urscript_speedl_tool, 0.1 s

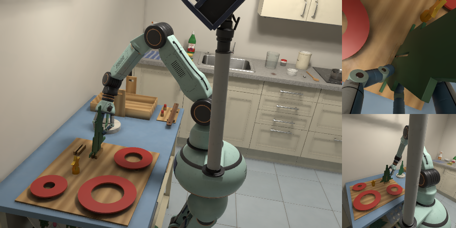R -268 751 1367, -13 88 -45, -98 -5 19, 17, tips 0 -17 146, 14 8 147, -14 8 147. Base. Camera 869, 4 42 91, 100 -10 0

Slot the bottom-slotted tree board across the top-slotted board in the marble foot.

speedl(in_tool([0.000, 0.000, 0.000, 0.00, 0.00, 0.00]), a=5)
rq_move(240)
set_thumb([0.000, 0.014, -0.001])
set_index([0.000, 0.000, 0.000])
set_middle([0.021, -0.014, 0.001])
set_base([0.000, 0.000, 0.00])
